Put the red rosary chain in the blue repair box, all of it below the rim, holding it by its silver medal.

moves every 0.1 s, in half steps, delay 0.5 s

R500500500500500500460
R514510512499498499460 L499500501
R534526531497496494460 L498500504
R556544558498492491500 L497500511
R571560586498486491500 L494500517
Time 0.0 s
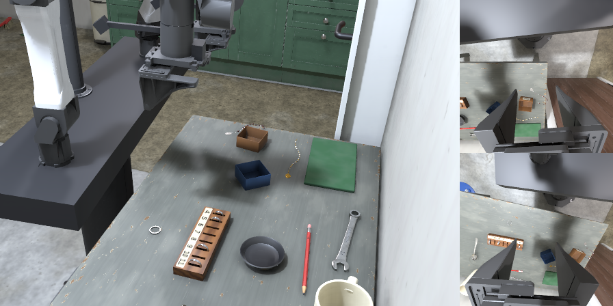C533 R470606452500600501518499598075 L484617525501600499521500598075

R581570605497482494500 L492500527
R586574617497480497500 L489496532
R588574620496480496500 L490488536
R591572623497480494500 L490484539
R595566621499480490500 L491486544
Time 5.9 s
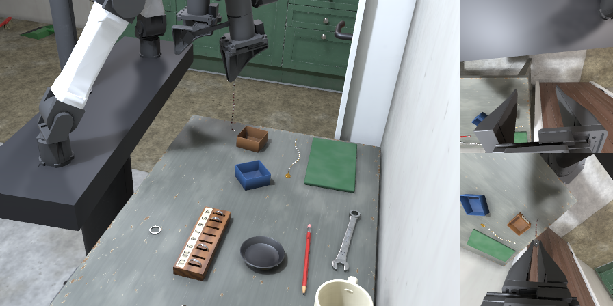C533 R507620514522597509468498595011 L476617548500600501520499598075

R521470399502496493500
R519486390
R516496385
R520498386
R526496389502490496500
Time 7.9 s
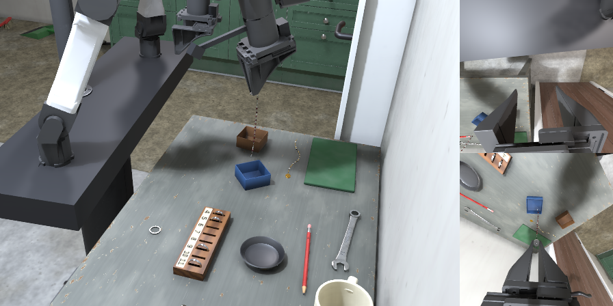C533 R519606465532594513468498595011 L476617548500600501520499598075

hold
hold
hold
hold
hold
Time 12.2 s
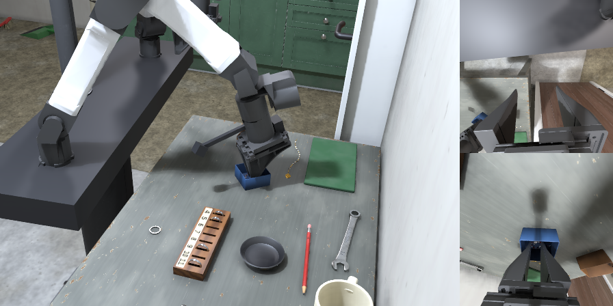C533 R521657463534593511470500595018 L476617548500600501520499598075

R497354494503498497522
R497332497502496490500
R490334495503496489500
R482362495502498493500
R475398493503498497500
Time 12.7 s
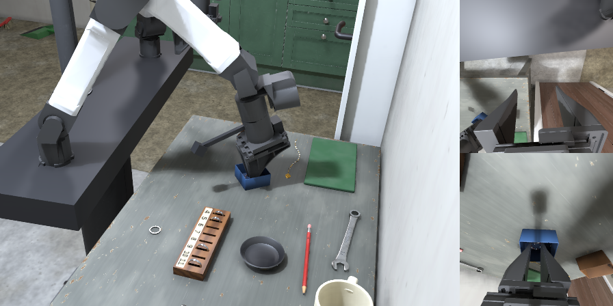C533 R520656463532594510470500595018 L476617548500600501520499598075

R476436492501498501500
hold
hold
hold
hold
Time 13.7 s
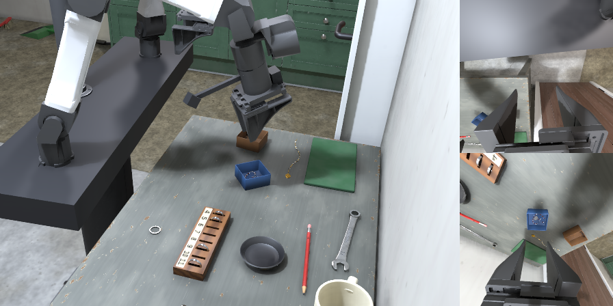C533 R517629462533594511470499595040 L476617548500600501520499598075

hold
hold
hold
hold
hold
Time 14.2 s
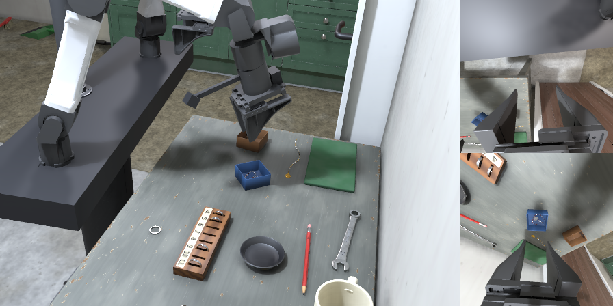C533 R517629462533594511470499595040 L476617548500600501520499598075

hold
hold
hold
hold
hold
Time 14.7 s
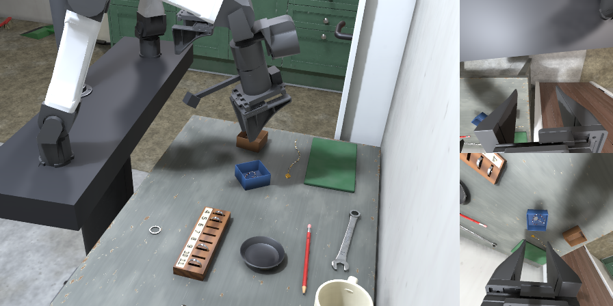C533 R517629462533594511470499595040 L476617548500600501520499598075

done
